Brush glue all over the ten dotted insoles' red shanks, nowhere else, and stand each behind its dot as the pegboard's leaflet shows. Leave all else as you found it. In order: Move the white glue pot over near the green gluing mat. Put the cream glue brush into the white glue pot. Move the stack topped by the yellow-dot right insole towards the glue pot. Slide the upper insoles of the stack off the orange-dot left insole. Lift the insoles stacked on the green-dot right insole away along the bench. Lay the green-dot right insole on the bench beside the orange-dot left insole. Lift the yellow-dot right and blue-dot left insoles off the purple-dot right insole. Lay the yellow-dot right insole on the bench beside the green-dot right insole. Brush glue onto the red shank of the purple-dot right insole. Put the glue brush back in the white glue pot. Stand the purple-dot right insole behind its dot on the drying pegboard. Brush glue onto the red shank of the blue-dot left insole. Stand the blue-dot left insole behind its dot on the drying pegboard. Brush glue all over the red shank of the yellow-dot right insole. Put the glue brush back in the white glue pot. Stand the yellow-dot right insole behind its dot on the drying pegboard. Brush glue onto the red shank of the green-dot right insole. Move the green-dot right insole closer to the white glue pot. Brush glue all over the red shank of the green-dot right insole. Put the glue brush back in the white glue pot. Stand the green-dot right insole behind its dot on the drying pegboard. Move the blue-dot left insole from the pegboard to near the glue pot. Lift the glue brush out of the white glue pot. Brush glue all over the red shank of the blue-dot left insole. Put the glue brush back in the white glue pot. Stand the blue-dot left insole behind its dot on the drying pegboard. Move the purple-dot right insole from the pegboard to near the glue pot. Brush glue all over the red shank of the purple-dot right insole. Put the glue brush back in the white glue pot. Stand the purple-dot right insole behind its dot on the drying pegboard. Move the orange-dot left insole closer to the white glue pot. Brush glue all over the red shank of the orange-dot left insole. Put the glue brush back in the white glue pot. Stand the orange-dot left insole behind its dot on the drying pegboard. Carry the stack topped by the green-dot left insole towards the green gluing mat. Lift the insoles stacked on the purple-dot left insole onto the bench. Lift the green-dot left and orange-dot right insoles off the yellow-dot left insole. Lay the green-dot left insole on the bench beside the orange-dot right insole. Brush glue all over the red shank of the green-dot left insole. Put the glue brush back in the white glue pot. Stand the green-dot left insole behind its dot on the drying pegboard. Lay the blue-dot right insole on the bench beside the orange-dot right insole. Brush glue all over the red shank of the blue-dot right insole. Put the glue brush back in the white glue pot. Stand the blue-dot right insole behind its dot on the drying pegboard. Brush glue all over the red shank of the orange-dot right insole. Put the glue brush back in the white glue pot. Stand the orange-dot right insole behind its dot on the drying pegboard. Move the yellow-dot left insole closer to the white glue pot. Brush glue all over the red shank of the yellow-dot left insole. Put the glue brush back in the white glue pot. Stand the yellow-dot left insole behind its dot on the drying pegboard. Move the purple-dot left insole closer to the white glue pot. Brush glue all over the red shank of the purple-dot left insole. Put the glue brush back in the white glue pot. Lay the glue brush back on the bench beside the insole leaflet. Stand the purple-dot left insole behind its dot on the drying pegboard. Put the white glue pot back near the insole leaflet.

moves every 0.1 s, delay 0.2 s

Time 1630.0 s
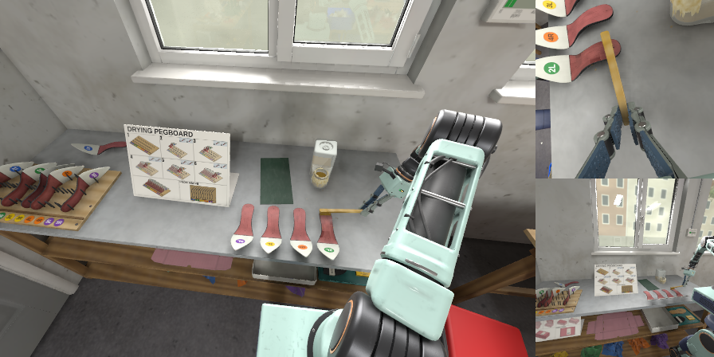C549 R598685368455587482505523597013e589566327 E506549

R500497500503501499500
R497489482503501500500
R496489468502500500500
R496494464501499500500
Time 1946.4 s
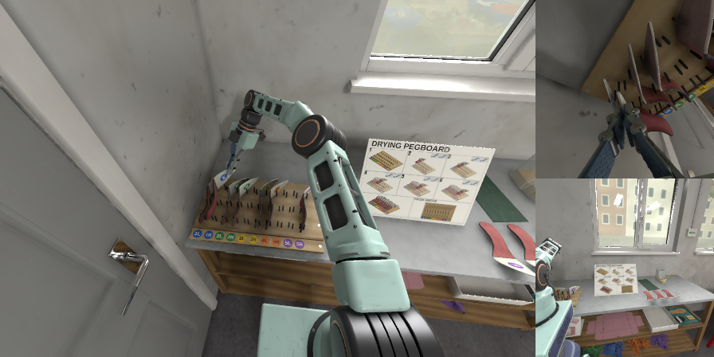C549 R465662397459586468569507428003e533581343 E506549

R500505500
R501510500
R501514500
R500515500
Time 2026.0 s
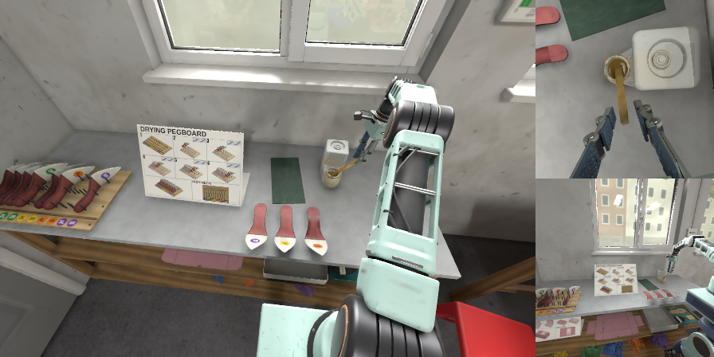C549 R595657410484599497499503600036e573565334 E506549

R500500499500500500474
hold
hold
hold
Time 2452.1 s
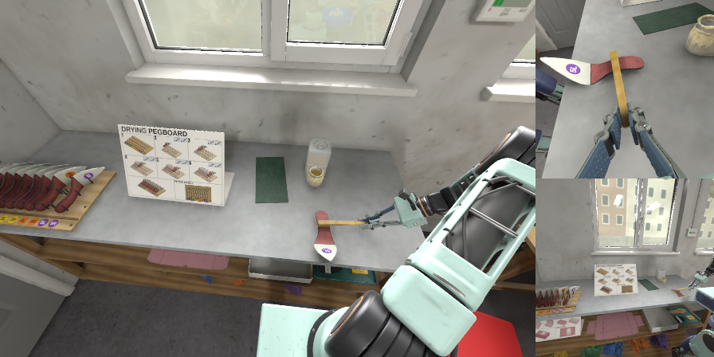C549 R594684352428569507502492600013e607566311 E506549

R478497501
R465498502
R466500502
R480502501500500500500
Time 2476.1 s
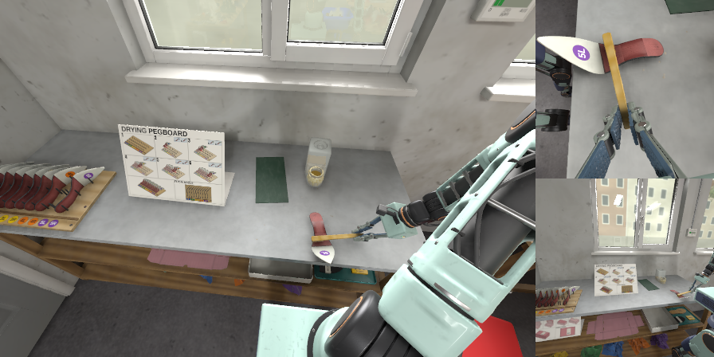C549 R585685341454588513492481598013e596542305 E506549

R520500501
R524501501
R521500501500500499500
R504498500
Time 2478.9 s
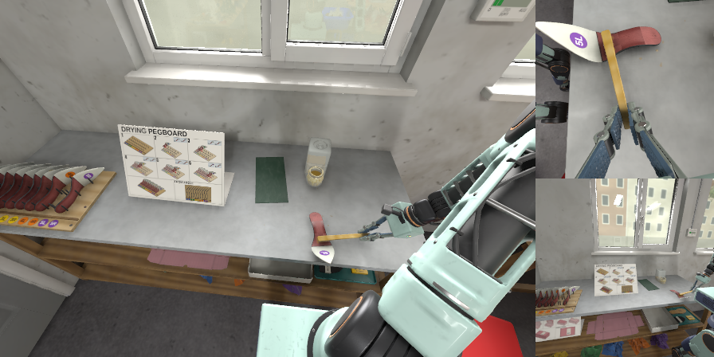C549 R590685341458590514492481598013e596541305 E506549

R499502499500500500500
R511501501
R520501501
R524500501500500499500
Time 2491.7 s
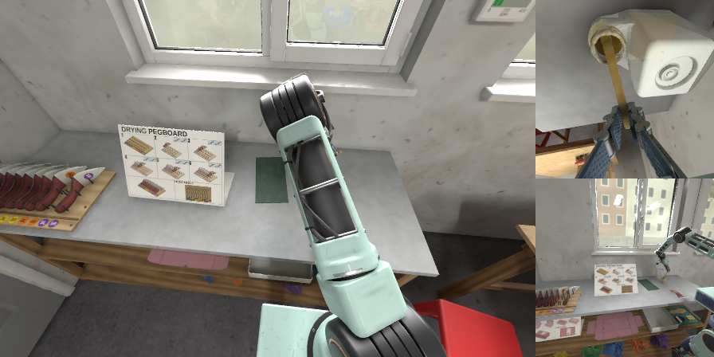C549 R571654412558581506491500600013e517555331 E506549

hold
hold
hold
hold
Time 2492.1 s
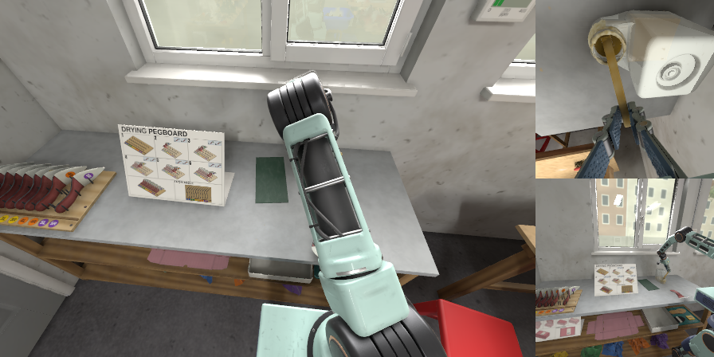C549 R572655411556583505491500600020e519555331 E506549

hold
hold
hold
R499499500
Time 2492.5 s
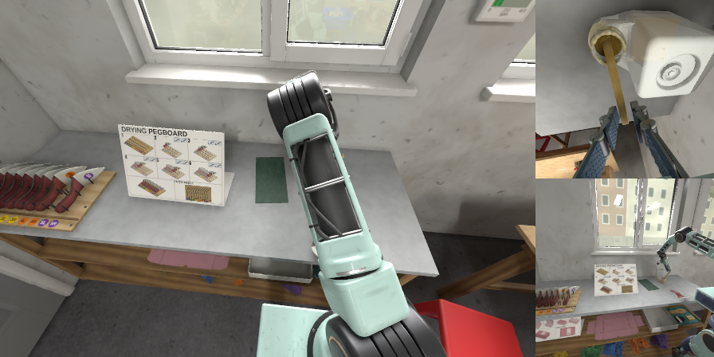C549 R572655411556583505491500600024e519555331 E506549

R495492500
R492485499500500502522
R495478499499500509500
R502476499498500518500
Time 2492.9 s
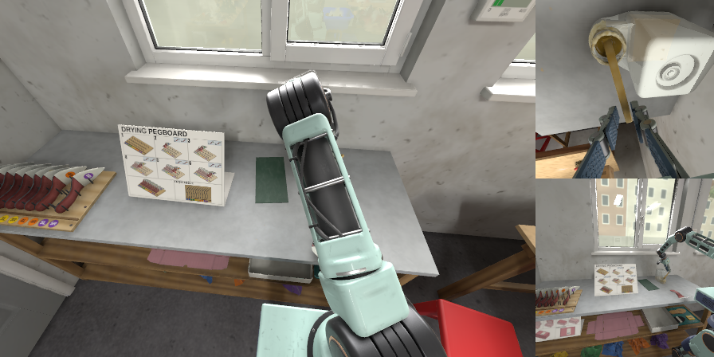C549 R571654411556583505491500600024e518554331 E506549

R511481501497500526500
R517491501497500531500
R519499503497500533500
R518503502498500531500
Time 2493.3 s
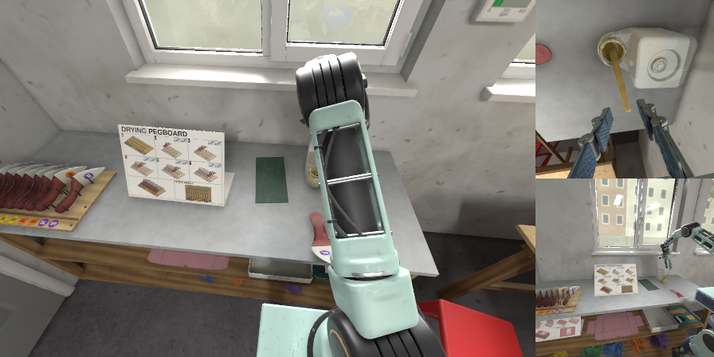C549 R571645412534594503491500600046e532546329 E506549

R514506501499500524500
R509506501499500516500
R505504501500500509500
hold
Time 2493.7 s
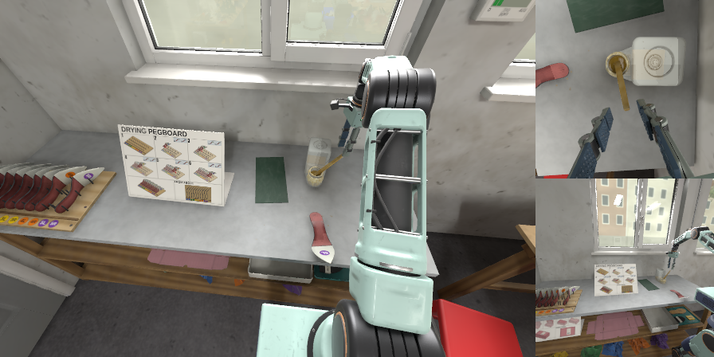C549 R578645412492600499491501600046e558552332 E506549

hold
hold
R500500500
hold
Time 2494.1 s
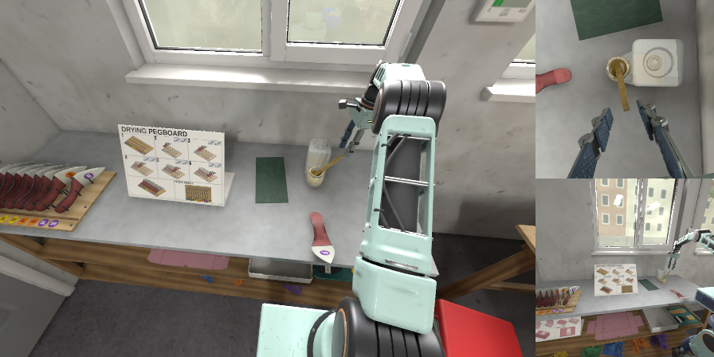C549 R579646413484599499491500600046e563555333 E506549

hold
hold
hold
hold
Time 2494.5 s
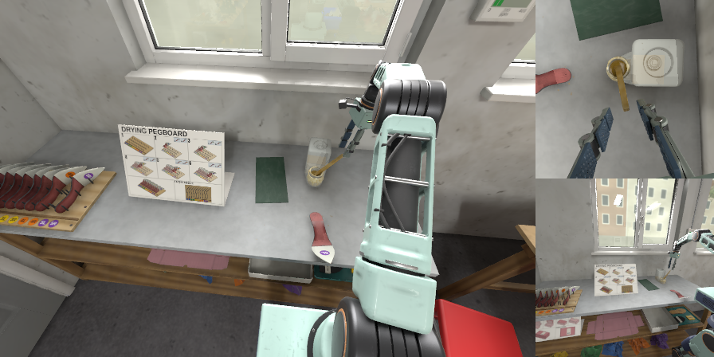C549 R579646413484599499491500600046e563555333 E506549

hold
R499504501497502500490
R498508501495504499500
R497513501496503499500
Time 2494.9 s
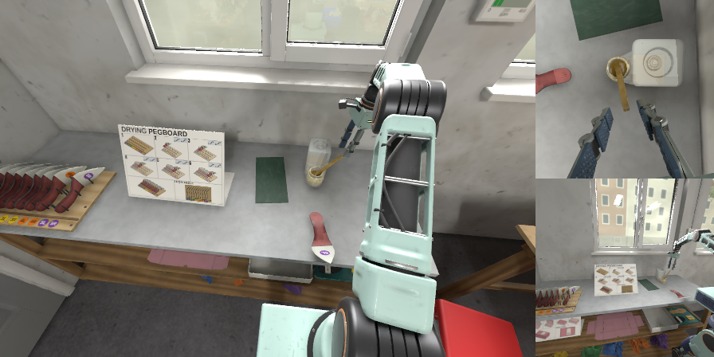C549 R579646413484599499491500600046e563555333 E506549

R497515500498502500500
R497517499
R497518500
R497515499
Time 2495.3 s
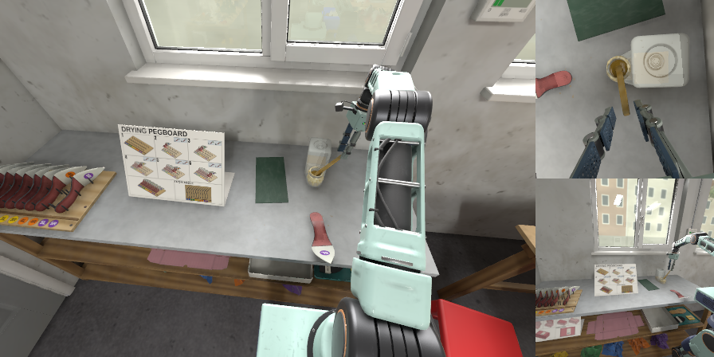C549 R578651413485599494495506600036e563561336 E506549

R498512499
hold
R500502500
hold
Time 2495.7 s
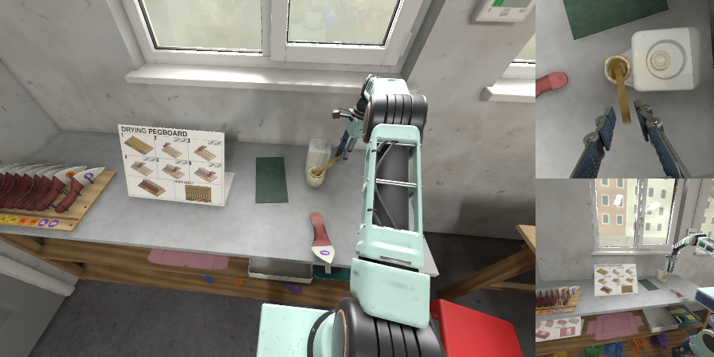C549 R577658412485599494496506600036e562563337 E506549

R500500500500500500473
hold
hold
hold
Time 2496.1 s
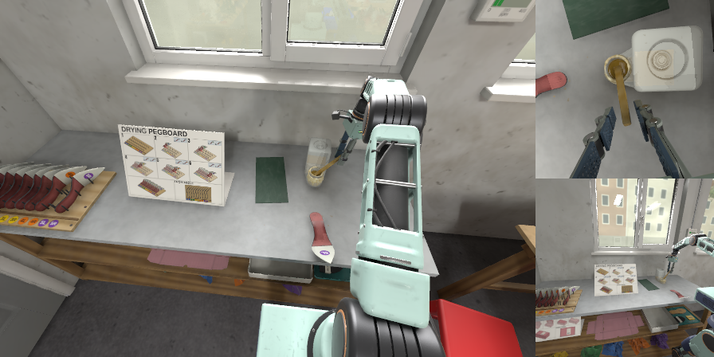C549 R577658412485599494495506600034e562563337 E506549

hold
hold
hold
hold
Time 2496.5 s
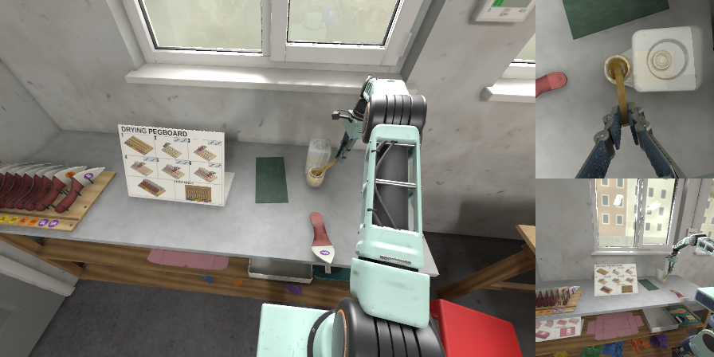C549 R577658412485599494495506600013e562563337 E506549

R496495500501499496500
R493490500502498493500
R490487499502498490500
R489487498502497489500
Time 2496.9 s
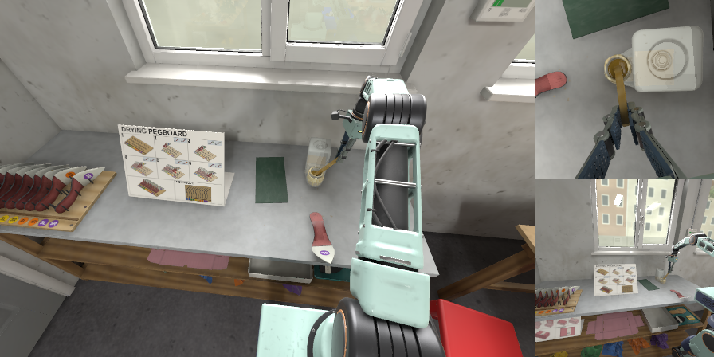C549 R577658412485599494495506600013e561561336 E506549

R489486498503497489500
R489485499503497489500
R491483499502498490500
R492480499501499490500
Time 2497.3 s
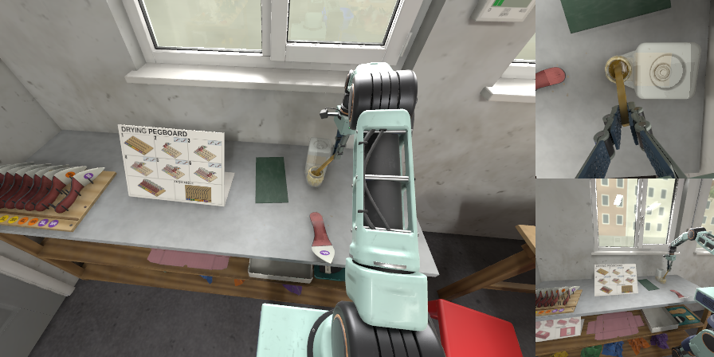C549 R572652412503600499492502600013e550551333 E506549

R494476499501499491500
R495475500501500491500
R497481500500500494500
R497488500500500496500
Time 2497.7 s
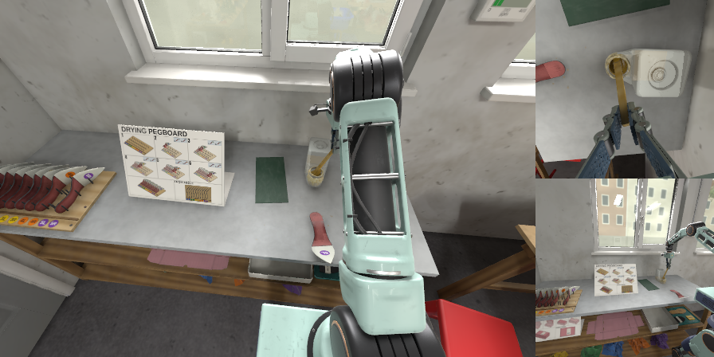C549 R568643411517598502489500599013e540544329 E506549

R499494500
R499497500500500499500
R499498500
R499498500500500499500
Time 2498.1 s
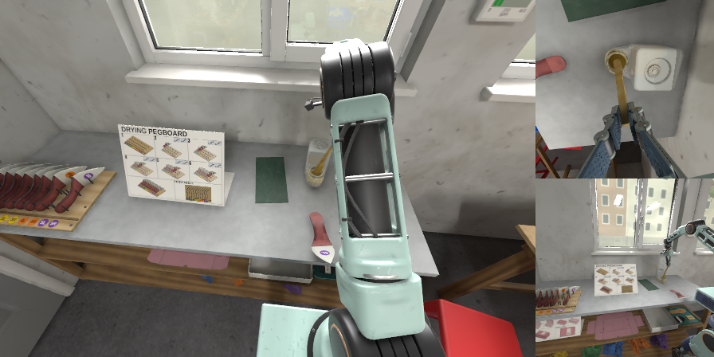C549 R567637411524597503489500599013e536541327 E506549

R499498500
R499498500
R499497500
R499497500500500499500
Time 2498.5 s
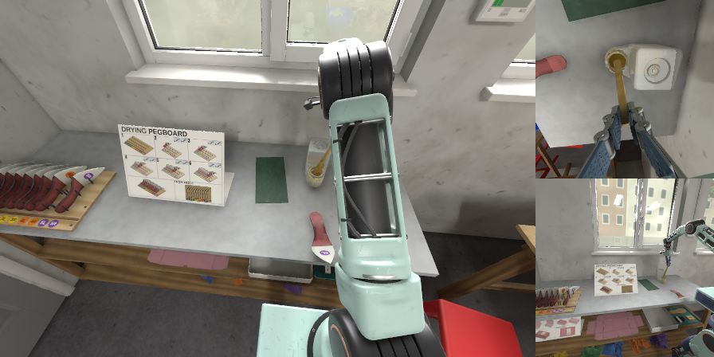C549 R567636411525597503489500599013e535541327 E506549

R499498500
R499498500
R499498500500500499500
R499497500
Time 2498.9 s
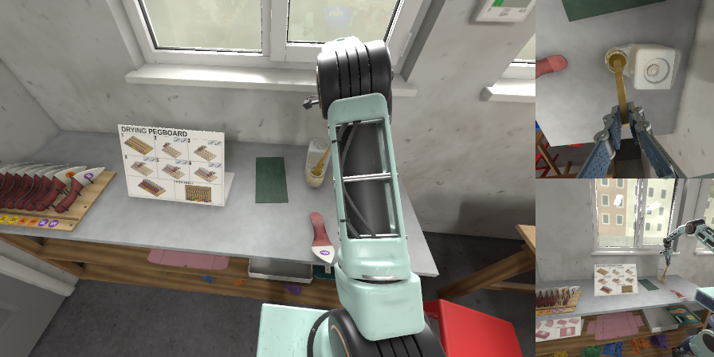C549 R566635411526597503489500599013e535541326 E506549

R499498500
R499498500
R499498500500500499500
R499497500
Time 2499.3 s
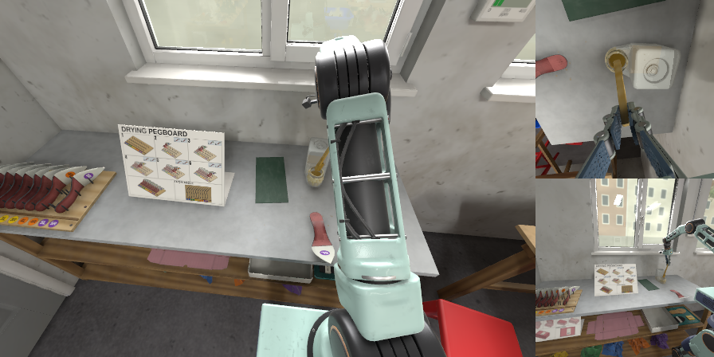C549 R566634411527596503489500599013e534541326 E506549

R499498499
R499498499
R499498500500500499500
R499498500
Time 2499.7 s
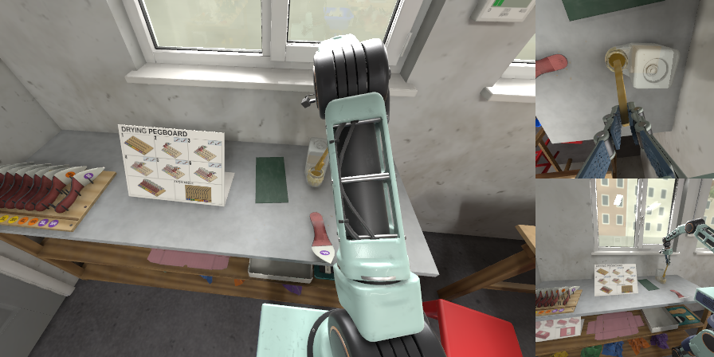C549 R566633411528596503489500599013e534540326 E506549

R499498500
R499498500
R499497500500500499500
R499498500
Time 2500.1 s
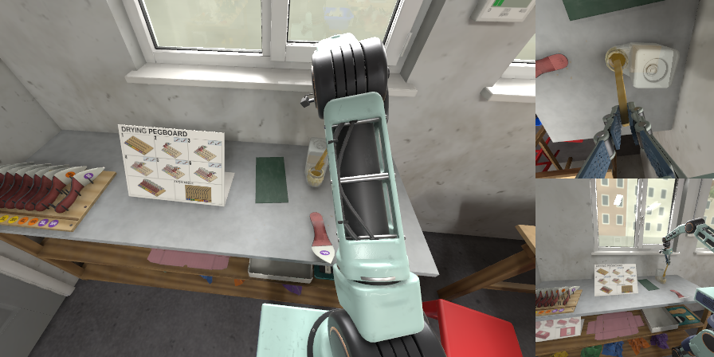C549 R565632411529596503489501599013e533540325 E506549

R499498500
R499498500
R498498500500500499500
R498498500
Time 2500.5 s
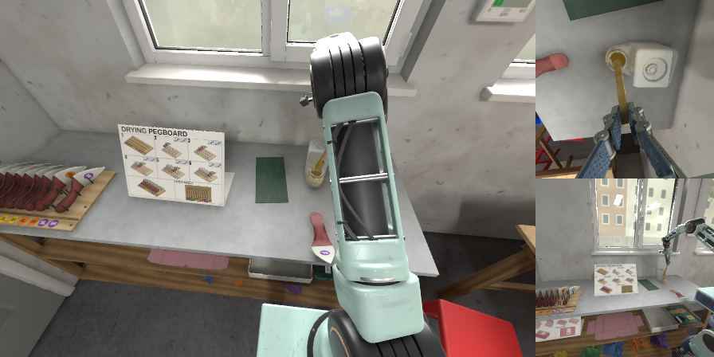C549 R565631411530595503489501599013e532540325 E506549

R499498500
R500497500
R500496500500500499500
R500495498500500500500
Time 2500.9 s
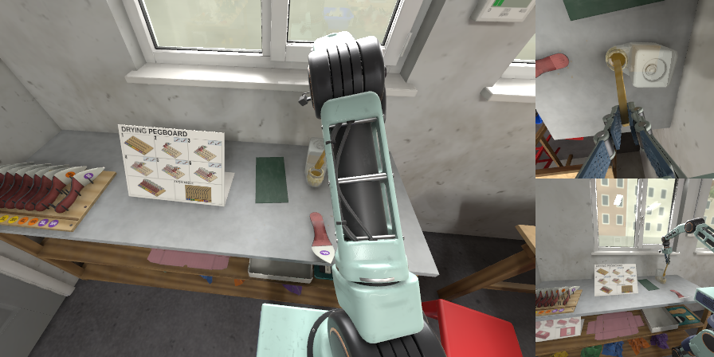C549 R564630411531595503489501599013e532540325 E506549

R503496490500500505500
R508499482500500511500
R510506476499500516500
R512513473498501519500
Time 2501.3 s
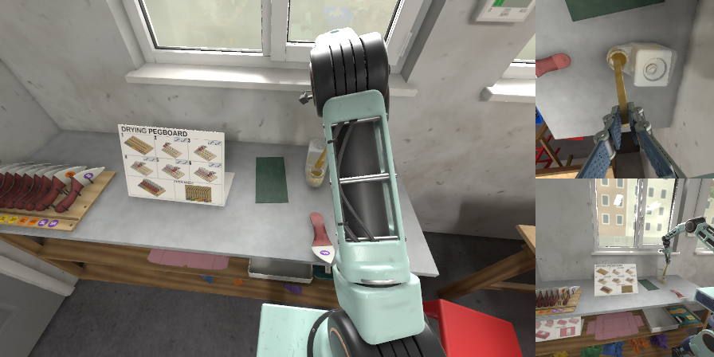C549 R565629409529596503489501599013e533537323 E506549

R512517473498501519500
R512519472498500519500
R511521471499500519500
R512522472499500519500
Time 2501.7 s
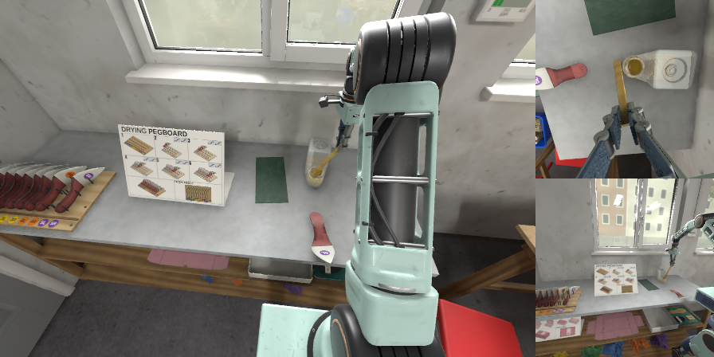C549 R569633398503600501490500599013e546531318 E506549

R512523472498500519500
R512525471498500519500
R512527472498501519500
R512528471498501519500
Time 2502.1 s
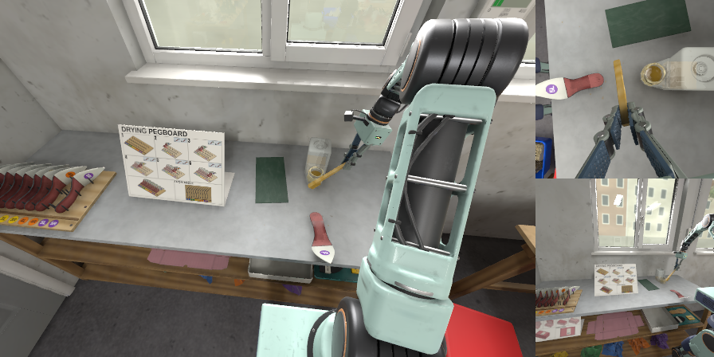C549 R575643386475597498490499600013e562532317 E506549

R512529472499500518500
R512530472499500518500
R512531472498500519500
R513534471498500519500
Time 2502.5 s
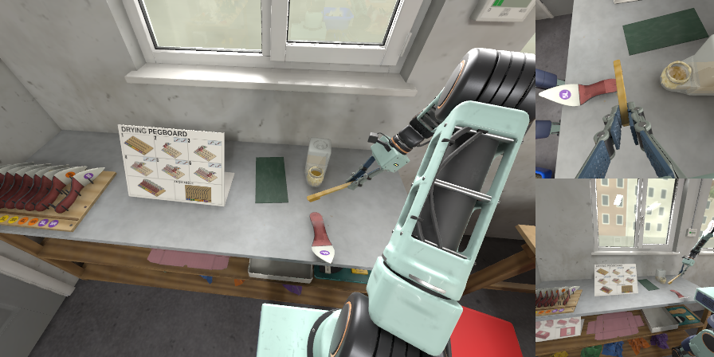C549 R580655373448585496491499600013e579541317 E506549

R512535472498500518500
R512536472498501517500
R509529478499501514500
R506521486500500509500
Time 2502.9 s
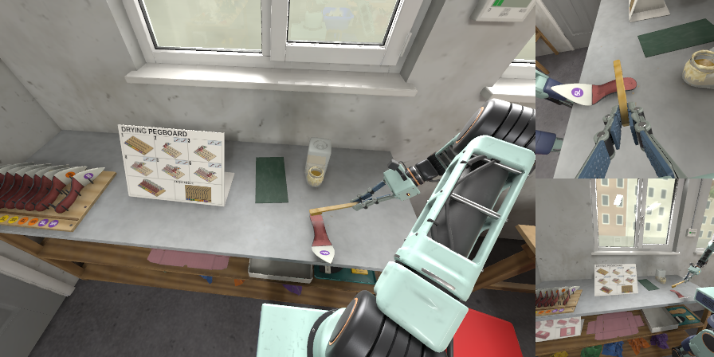C549 R586669361426567493491500600013e597560318 E506549

R502510493
R500503498499500500500
hold
R500500500500500500500
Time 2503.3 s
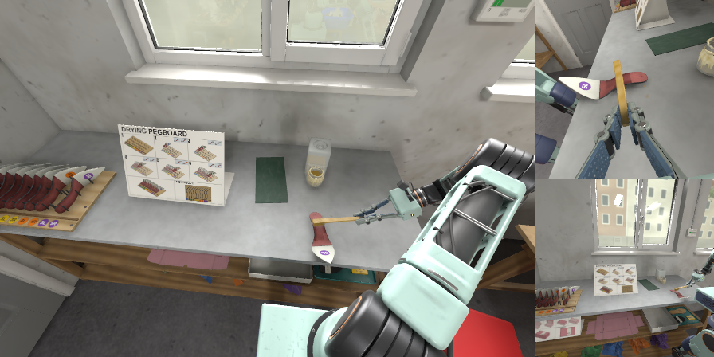C549 R588679354417555493492500600013e606575316 E506549

hold
hold
hold
hold
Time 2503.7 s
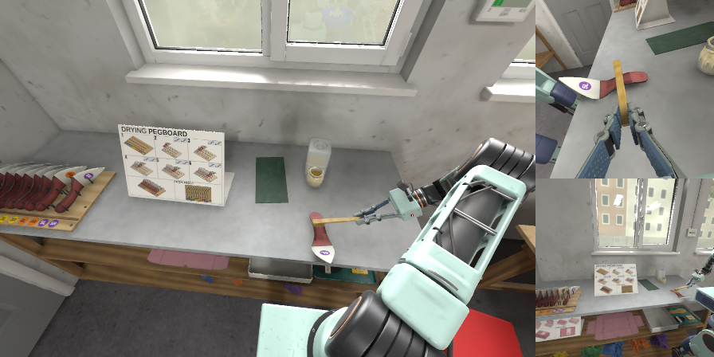C549 R589679354417555493492500600013e606575316 E506549

hold
hold
hold
hold
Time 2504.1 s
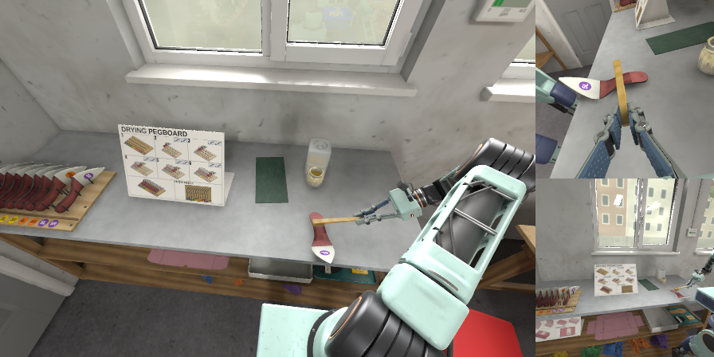C549 R589679354417555493492500600013e606575316 E506549

R506503494502500500500
R512506487505500501500
R519509479509500501500
R522512474511500500500
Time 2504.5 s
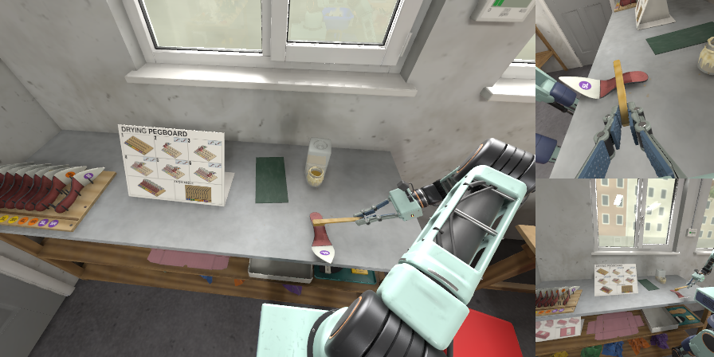C549 R589679354417556493492500600013e606575316 E506549

R519511477509500500500
R513508484506499500500
R507510492
R500511498
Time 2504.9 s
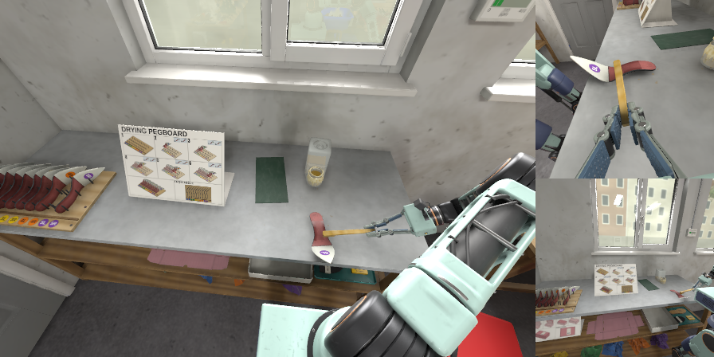C549 R598684344416555502492485599013e614576308 E506549

R490508499
R482504499
R488501499500500499500
R499501500500500498500
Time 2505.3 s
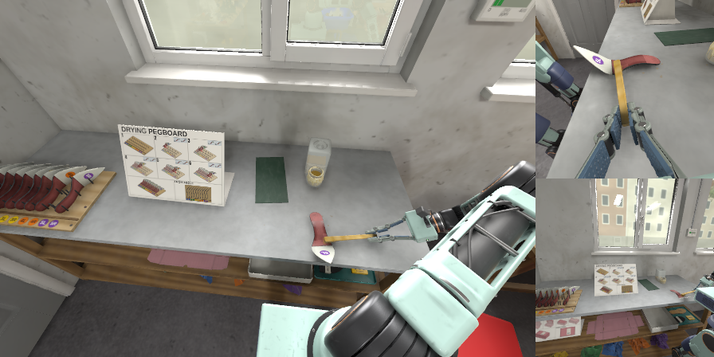C549 R598688341416555502491483598013e615579307 E506549

R511501501
R518500501
R522500501
R519500501501501499500
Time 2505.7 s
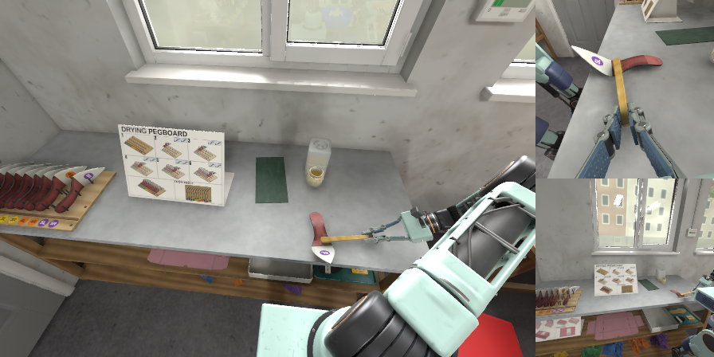C549 R597688341417556502491483598013e614577307 E506549

R503499500
R486497499500500500500
R477499499
R478501499
